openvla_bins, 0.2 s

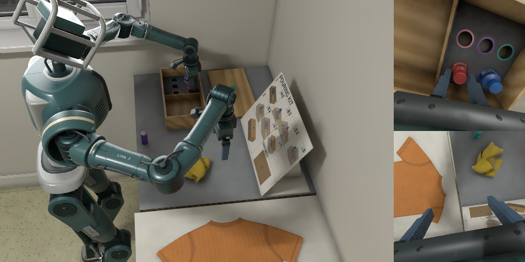R 77 40 1494, -1 69 72, -20 -71 68, 110. L -29 -217 2090, -2 69 73, -20 -71 67, 33. Base. Camera 1421, 1 -69 -72

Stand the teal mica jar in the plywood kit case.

128 128 128 128 128 128 255 127 121 117 128 128 126 78 128 128 128
